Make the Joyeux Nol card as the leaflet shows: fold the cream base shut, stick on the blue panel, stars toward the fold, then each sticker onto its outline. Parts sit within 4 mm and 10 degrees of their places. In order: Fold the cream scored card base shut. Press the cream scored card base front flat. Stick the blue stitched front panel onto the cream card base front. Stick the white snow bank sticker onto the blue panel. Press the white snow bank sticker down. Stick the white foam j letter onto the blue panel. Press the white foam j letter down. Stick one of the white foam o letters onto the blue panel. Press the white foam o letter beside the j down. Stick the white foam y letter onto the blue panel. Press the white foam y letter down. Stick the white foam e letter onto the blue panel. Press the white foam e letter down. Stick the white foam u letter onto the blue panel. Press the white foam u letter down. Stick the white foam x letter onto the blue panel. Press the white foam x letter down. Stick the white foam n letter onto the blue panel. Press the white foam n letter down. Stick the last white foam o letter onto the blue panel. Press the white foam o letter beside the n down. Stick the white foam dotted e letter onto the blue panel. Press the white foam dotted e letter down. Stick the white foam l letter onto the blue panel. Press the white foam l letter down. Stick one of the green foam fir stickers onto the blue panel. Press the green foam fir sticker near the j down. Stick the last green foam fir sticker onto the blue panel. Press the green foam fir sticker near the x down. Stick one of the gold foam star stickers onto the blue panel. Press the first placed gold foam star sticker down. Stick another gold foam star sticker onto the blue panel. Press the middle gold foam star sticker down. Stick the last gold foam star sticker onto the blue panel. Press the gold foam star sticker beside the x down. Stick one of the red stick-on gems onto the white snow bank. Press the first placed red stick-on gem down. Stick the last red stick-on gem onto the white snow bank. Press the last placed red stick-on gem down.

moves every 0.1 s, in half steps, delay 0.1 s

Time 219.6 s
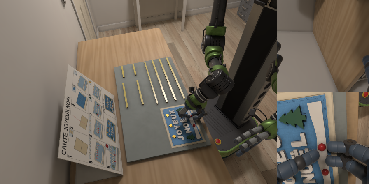C549 R543689369494600499599506514010t500486630i512515631m488511630e582652455 L571658317415534459531594515126t500575645i512426647m488426647e647662406

R500488503501500498500
R502478504502500494500
R509480509504500481500
R516488516504500471500
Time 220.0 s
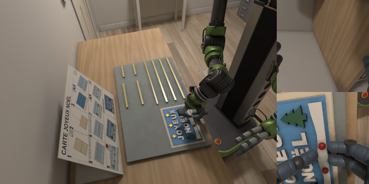C549 R543687369496600499599504514013t500485630i512515631m488514630e581651454 L571658317415534459531594515126t500575645i512426647m488426647e647662406

R514496515503500475500
R509502509500500486500
R504510505
R502516501
